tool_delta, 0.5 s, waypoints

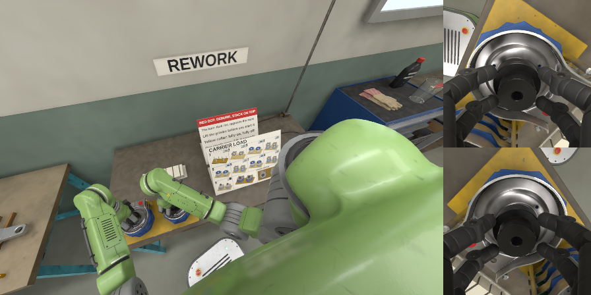R -223 735 221, 0 100 0, -36 0 -93, 42, tips 18 -29 147, 18 29 147, -18 30 146, -18 -29 146. L -405 735 161, 0 100 0, -73 -1 68, 42, tips 18 29 146, 18 -29 146, -18 -28 146, -18 29 146. Base. Camera 866, 0 80 60, 100 0 0

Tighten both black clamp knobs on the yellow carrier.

R500499500500500363499t500500500i500499500m500500500r500500500 L500500499500500364501t500500500i500500501m500500500r500500500 B500500500
